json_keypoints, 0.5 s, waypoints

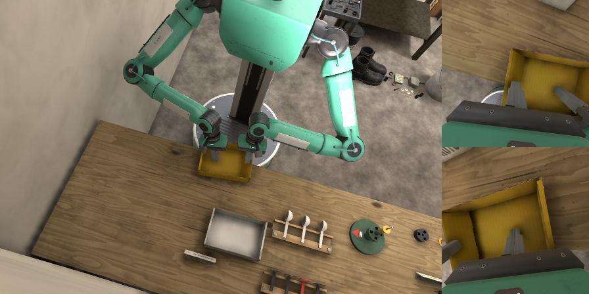R 497 10 836, 24 31 -92, 22 -94 -25, 0. L 464 133 877, 28 5 -96, 26 -97 2, 0. Base. Camera 1045 135 2097, -43 -9 -90, -39 92 9
{"right": {"points": [468.1, -27.1, 946.7, 494.8, 19.1, 838.7, 499.3, 0.2, 833.6]}, "left": {"points": [431.0, 126.3, 991.7, 467.0, 123.1, 876.8, 461.8, 142.4, 876.4]}, "base": [0.0, 0.0, 0.000]}

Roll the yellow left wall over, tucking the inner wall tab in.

{"right": {"points": [469.0, -26.9, 931.5, 494.2, 20.9, 823.6, 499.8, -2.7, 817.4]}, "left": {"points": [439.4, 106.8, 960.0, 470.4, 122.0, 844.7, 464.3, 141.2, 847.4]}}
